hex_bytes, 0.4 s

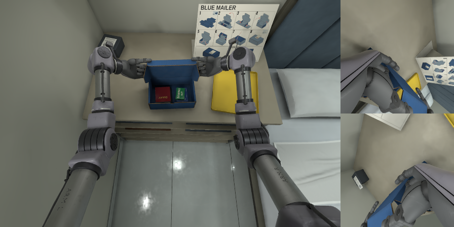R 104 564 474, -100 -3 4, -1 93 36, 57, tips 15 -3 125, 25 95 126, 5 44 75, -11 40 66, -27 37 60. L -94 564 467, 99 -3 12, 2 -94 -35, 57, tips 15 3 125, 25 -95 126, 5 -43 74, -11 -40 66, -27 -38 60. Base. Head -9 69. Camera 1576, 0 93 36, 100 0 0

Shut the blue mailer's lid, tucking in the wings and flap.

78385B7F983B7FA5CB9C88078C78067F97478018007F57EC8007FF7E38008007E377D7AB7F37D680AA489BC80C7428077F98BA8088008007E58018017E47FE8017E6800800800800800
